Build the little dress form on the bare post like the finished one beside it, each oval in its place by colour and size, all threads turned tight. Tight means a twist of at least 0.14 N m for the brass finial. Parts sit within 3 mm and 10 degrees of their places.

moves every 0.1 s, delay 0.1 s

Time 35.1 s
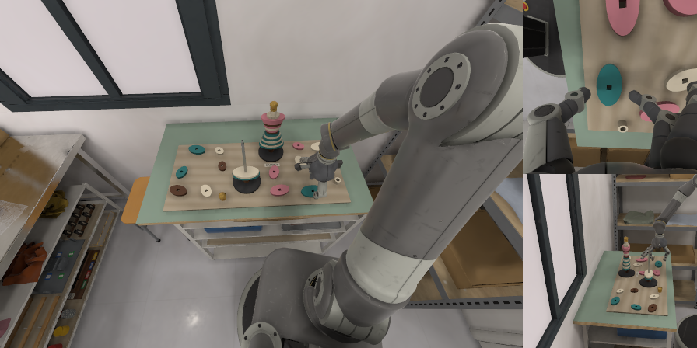C555 R554669357500600500494500600067t500454676i530624657m500544678r470625657e554523295

R500518500
R500518500t500504500m500496500
R500514500t500512500m500488500
R500508500t500501500m500499500
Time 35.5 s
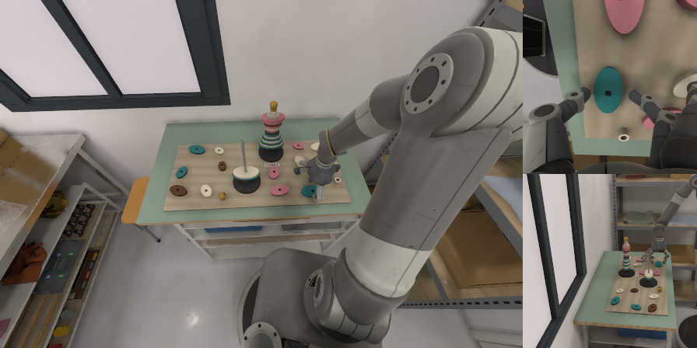C555 R554676358500600500494500600066t500454676i530624657m500543678r470625657e555526301

R500504500t500505499i500498502m500494499r500497502
Rt500508498i500496504m500490498r500493506
Rt500510499i500492506m500487498r500493506
Ri500492506m500489498r500492506
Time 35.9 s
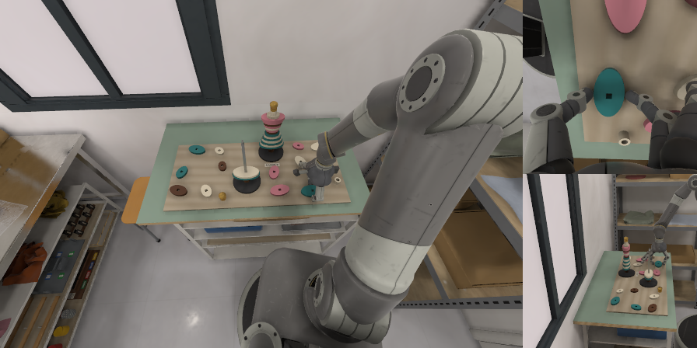C555 R554678358500600500494500600055t500458676i530623658m500537677r470622659e555527303

Ri500492506r500492506
Rt500510499i500492505m500491499r500492506
R500502501i500492505r500492505
R500497501i500492505r500492505
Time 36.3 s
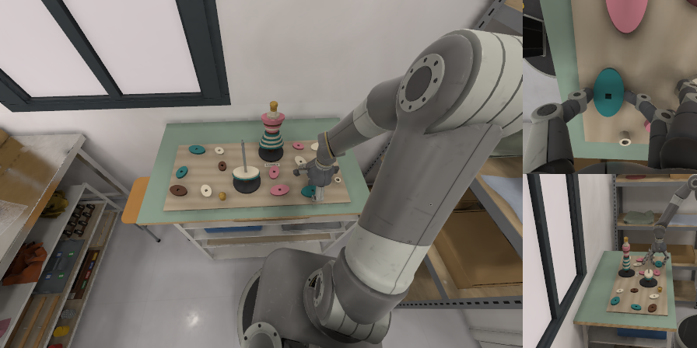C555 R554678358500600499494501600051t500459676i530613666m500534677r470612667e555527303

R499490501501498500500i500493504r500492505
R494477501501495500500i500493504m500489497r500492505
R488466502501490500500i500494504m500488497r500493504
R479459504500484500500
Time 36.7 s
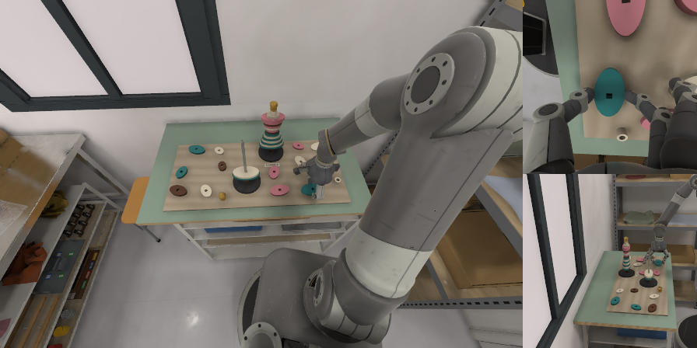C555 R552673358500600500490500600051t500461676i530604671m500535678r470603673e554524298

R470457505499479500500i500494503
R462458506499478500500i500493503r500498500
R458460507499479500500
R458460509500482500500r500498501
